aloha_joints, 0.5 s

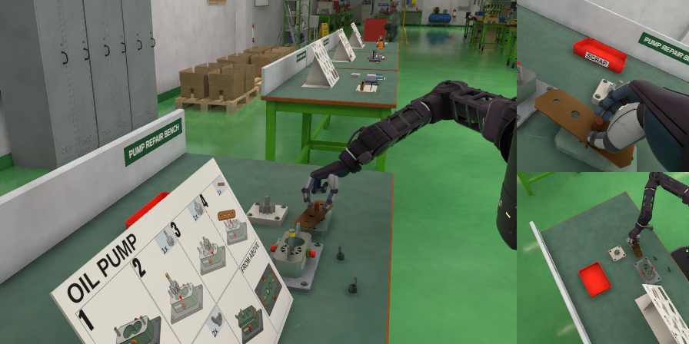R joints 96 75 -114 124 44 -37 82, 474 -215 908, 12 36 -93, 99 -6 10, 23, tips 13 21 104, 20 57 105, 5 57 105, -8 34 51, -18 33 47. Torso joints 625. Base. Camera 353 841 1375, 23 -91 -34, -97 -25 1
[1.670, 1.317, -1.984, 2.168, 0.759, -0.651, 1.430, 0.29, 0.013, 0.021, 0.104, 0.020, 0.057, 0.105, 0.005, 0.057, 0.105, -0.008, 0.034, 0.051, -0.018, 0.033, 0.047, 0.625, 0.000, 0.000, 0.000]

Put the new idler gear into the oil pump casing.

[1.758, 1.279, -1.974, 2.135, 0.900, -0.723, 1.330, 0.31, 0.012, 0.021, 0.105, 0.020, 0.058, 0.105, 0.006, 0.057, 0.105, -0.008, 0.034, 0.055, -0.018, 0.033, 0.049, 0.626, 0.000, 0.000, 0.000]
